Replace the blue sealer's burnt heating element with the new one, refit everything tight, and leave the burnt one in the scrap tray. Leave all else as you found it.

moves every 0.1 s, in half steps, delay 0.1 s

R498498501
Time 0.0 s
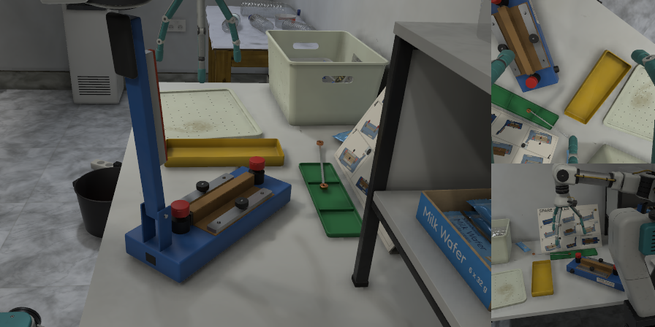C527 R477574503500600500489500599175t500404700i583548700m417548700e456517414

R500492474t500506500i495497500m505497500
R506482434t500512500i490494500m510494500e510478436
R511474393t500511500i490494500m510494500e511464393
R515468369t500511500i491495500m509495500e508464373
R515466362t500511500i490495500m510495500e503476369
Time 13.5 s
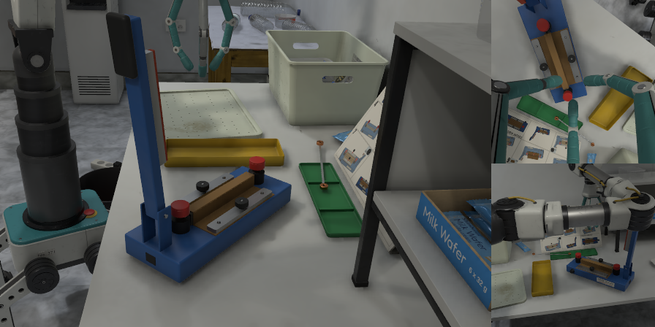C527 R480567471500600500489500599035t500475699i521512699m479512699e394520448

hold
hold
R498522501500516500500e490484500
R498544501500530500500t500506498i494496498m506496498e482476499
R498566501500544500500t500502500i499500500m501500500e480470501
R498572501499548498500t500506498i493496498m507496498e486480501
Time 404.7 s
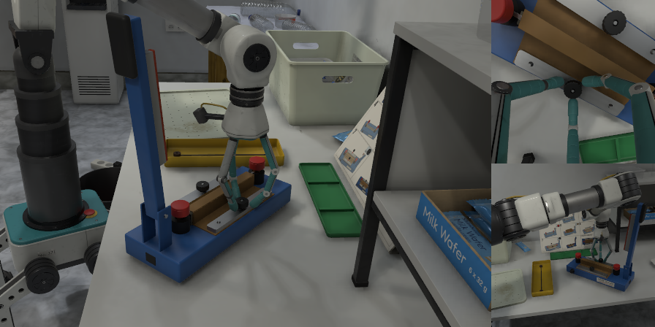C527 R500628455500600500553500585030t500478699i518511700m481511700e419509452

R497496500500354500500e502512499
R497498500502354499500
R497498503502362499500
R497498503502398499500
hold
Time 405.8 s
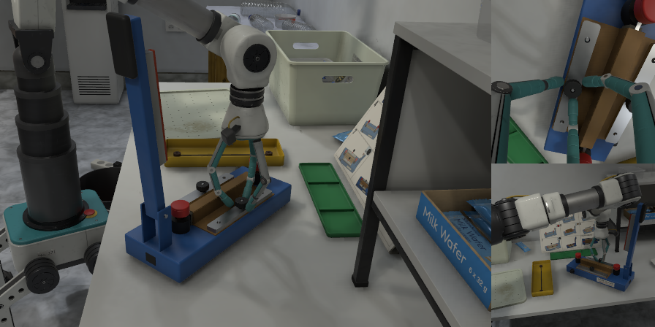C527 R500628455500600501437499578030t500478699i518511700m481511700e419510452

Rt500505500i495497500m505497500
Rt500500499i499499500m505497500
Rt500504499i494497498m506497498
Rt500510497i487493495m512493495
Rt500511497i486492495m512493495
Rm512493495
R497496500500524500500i487492495
R497496500498568501500
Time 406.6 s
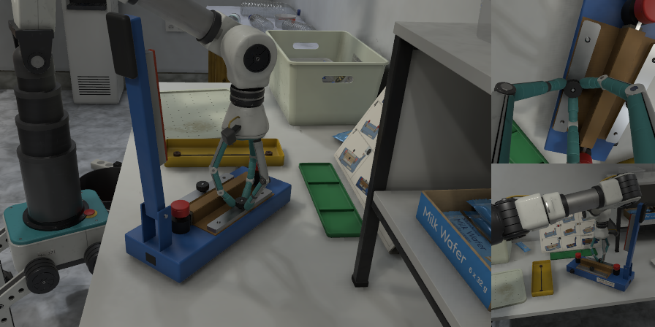C527 R500628455500600501438499578019t500483699i514508700m487508700e419510452

R497496500498610501500
R496496501498636501500e507504502
R496496501499646498500
R496496501499650498500
R496496501500652500500i486493495m513491495
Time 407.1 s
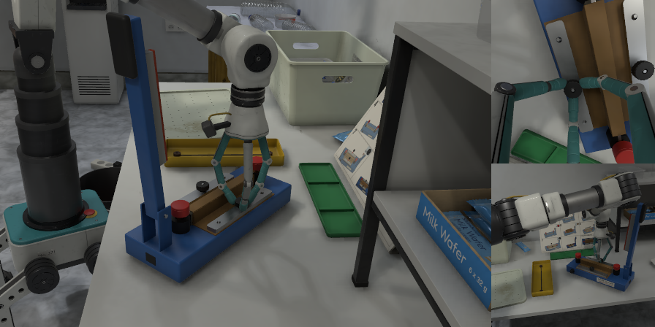C527 R500628455499600500498500600019t500483699i514508700m487508700e419509452

R497496503500652500500t500511497i484492494m515490494e510502502
R497496503500652500500t500510497i486492495m513491495
R497496503500652500500t500511497i485491494m515491494
R497496503500652500500t500509497i488492495m512492495e508508501
R497496503500654500500t500510497i486492494m514491494
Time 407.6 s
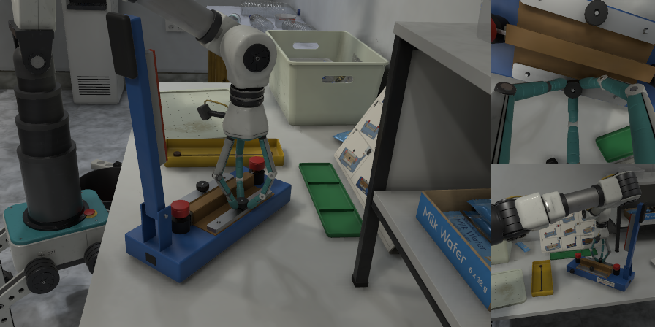C527 R500628455500600500584500554019t500484699i514508700m486508700e419508452

R497496503500652500500t500512496i484491493m516490493
R497496503500652500500t500513496i482490493m518489493
R497496503500652500500t500512496i484491494m516490493
R497496503500652500500t500510497i486491495m514491494e507504502
R497496503500652500500t500511496i484490494m516490493
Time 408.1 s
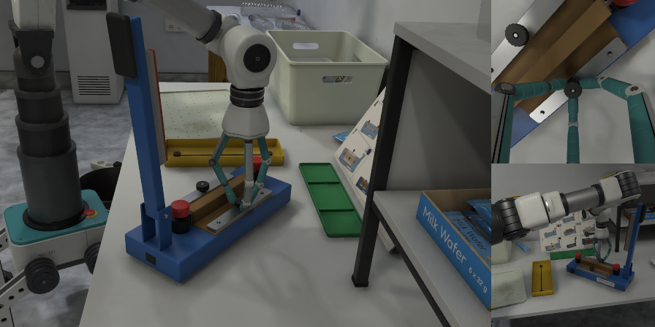C527 R500628455500600500590500456019t500484699i514508699m486508700e420508453

R497496503500652500500t500512496i482490493m517488493
R497496503500628500500
R498496501500586500500m516487493
Ri480492493m515486493
hold
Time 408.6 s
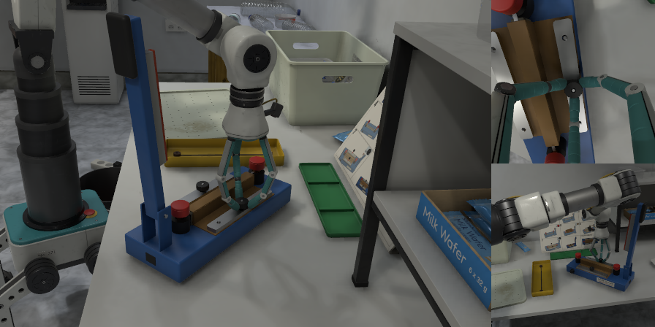C527 R500628455499600500519500402019t500484699i515507700m488510699e420507453

hold
hold
R498496501500520500500i479494493m514485493
R498496501500536500500
R498496501500536500500
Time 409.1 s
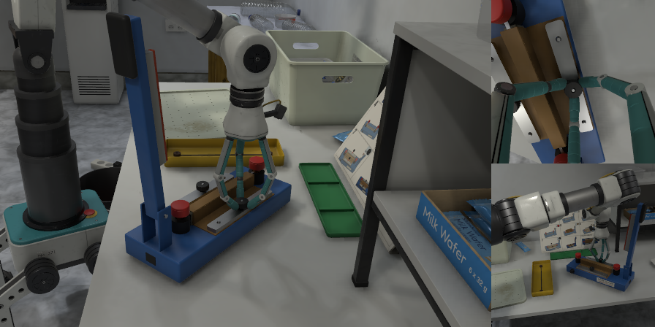C527 R500628455499600500511500401019t500484699i515507700m488509699e420507453

hold
Ri479494492m514484492
hold
hold
R498496504499502498500t500509497i484496495m511488495
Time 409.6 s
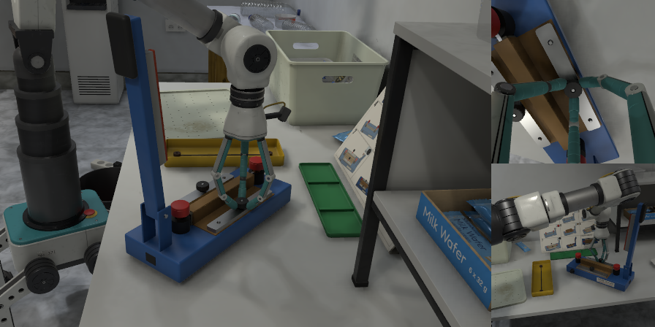C527 R500628455499600500496500400019t500484699i515507699m488509699e420507453

Rt500503499i495499499m504496499
Rt500499500i501500500m500501500
R498496501t500499500i501501500m499500500
Rt500498500i501501500m499500500
Rt500498500i502501500m498500500
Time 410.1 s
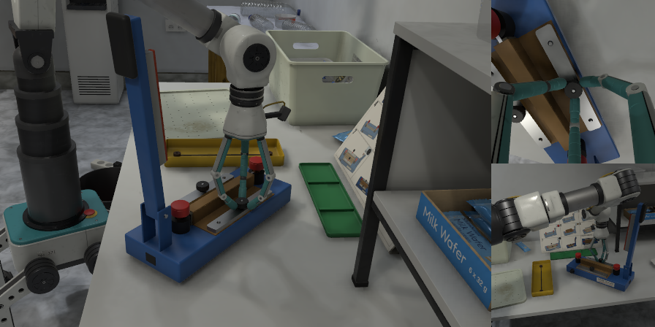C527 R500628455500600500495500400023t500482699i516508700m486511700e420507453

Rt500494500i505503500m494502499
Rt500489500i509506499m489504499
Rt500485501i512508500m486506500
Ri510507500m489505500
hold
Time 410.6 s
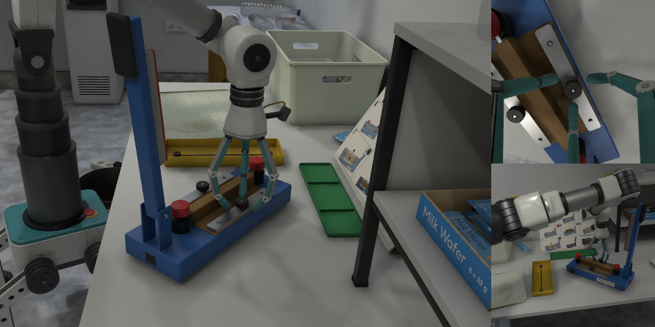C527 R500628455500600500495500400052t500467700i528515700m472516699e420507453

hold
R497494503500502500500e502512499
R497478503500512500500
R494458505500524500500
R489430512500532500500
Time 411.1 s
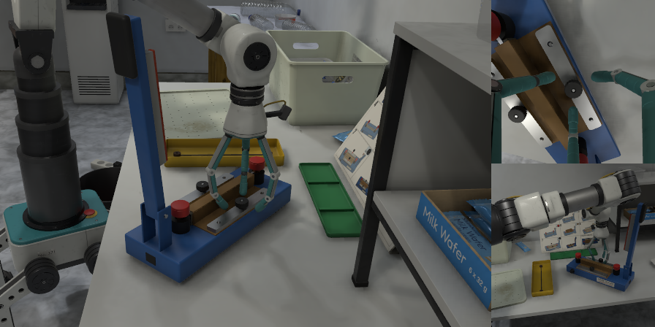C527 R500627455500600500492500400059t500464700i531518700m469518699e420507453

R485406523500536500500
R481386531500538500500
R478376536500538500500
R475372539501538502500e455476495
R473370537501538502500e458480496
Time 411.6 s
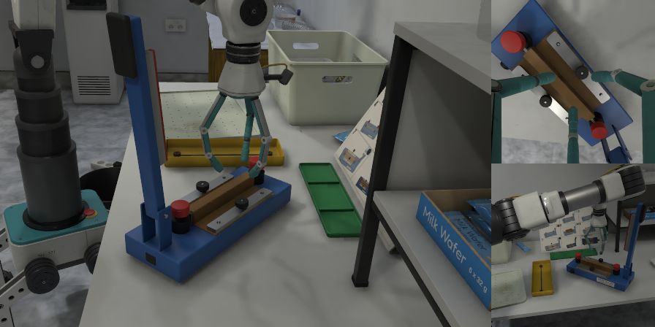C527 R498608460500600500468500405059t500464700i531518700m469518699e412502452

R473370537501538502500
R475376536501536502500
R482410525500526500500
R490448516
hold
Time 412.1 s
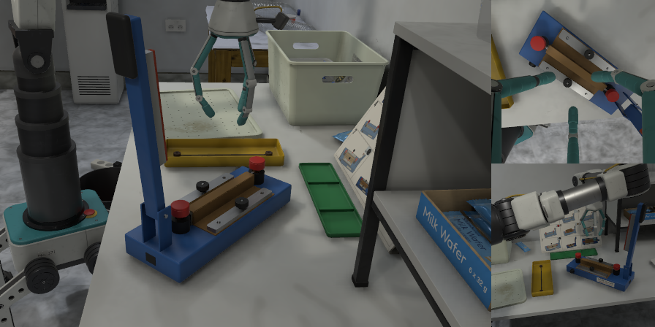C527 R494585466500600500447500415059t500464700i532518700m469518699e403497451

R498492504501502502500
R498496501
hold
hold
hold
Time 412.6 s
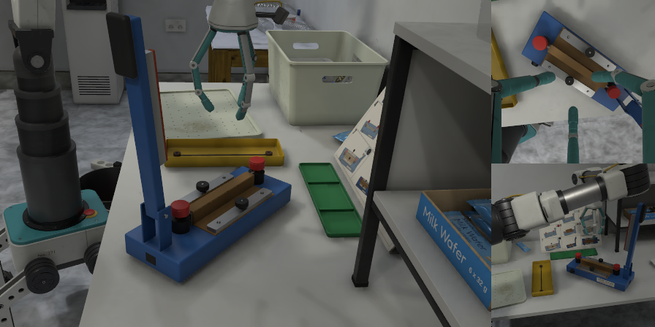C527 R493584467500600500446500416059t500464700i532518700m469518699e403497451

hold
hold
hold
hold
hold
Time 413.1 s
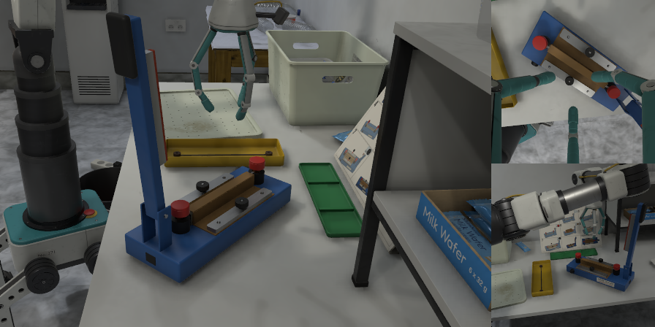C527 R493584466500600500446500416059t500464700i532518700m469518699e403497451

hold
hold
hold
hold
hold
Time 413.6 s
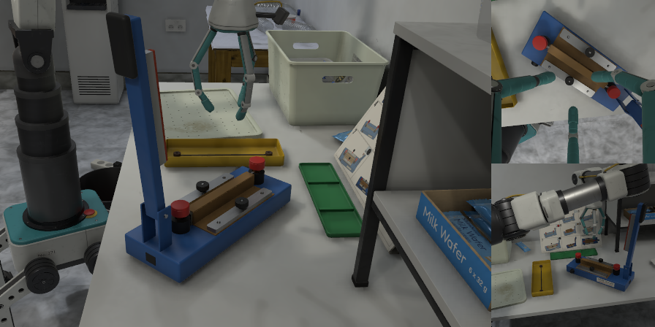C527 R493584466500600500446500416059t500464700i532518700m469518699e403497451

done
